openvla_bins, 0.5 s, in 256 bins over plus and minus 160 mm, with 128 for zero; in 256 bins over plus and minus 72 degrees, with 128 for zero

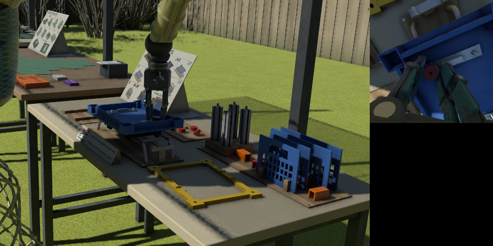R -94 -31 1683, -5 96 27, -99 -8 12, 31. Base. Camera 562, 5 -96 -27

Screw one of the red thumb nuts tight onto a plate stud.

129 128 128 127 160 137 45 128 128 128
